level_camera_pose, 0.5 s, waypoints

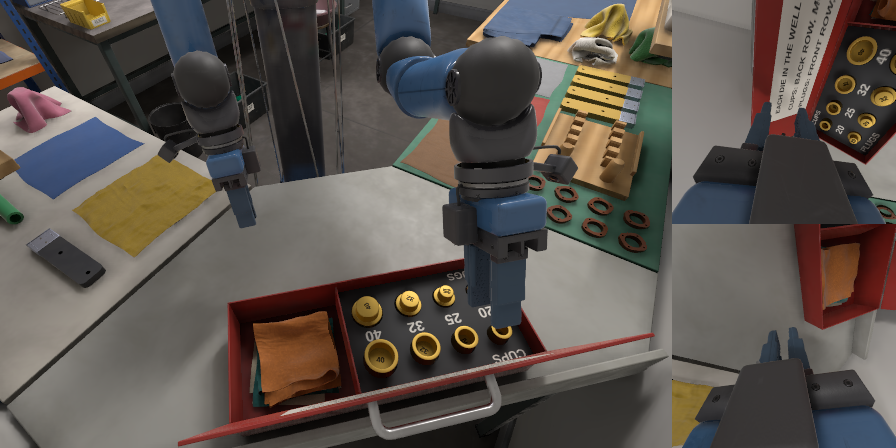R -163 465 404, 14 93 -34, 18 -36 -91, 16. L 162 354 180, 11 82 -56, -17 57 80, 36. Base. Camera 625, -1 77 64, 100 2 0
R459616351514593466518464409016 L540589295511582444483557580036 B500500500

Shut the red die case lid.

R459616358514593466518464408016 L549585289512579440484561577036
